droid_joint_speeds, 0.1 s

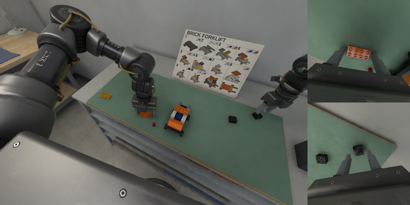R joints 102 29 -128 65 -65 23 -80, 633 -372 75, 0 0 -100, 46 -89 0, 45. L joints 99 24 -119 116 -64 -3 9, 449 184 32, 0 0 -100, 17 -98 0, 78. Torso joints 774. Base. Head 19 52. Camera 121 25 584, 59 20 -78, 33 -94 0

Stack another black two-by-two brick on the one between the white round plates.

[0.00, 0.00, 0.00, 0.01, 0.00, -0.01, 0.01, 0.59, -0.01, 0.00, 0.00, 0.00, 0.00, 0.00, 0.00, 0.66, 0.000, 0.000, 0.000, 0.00, 0.00, 0.00]
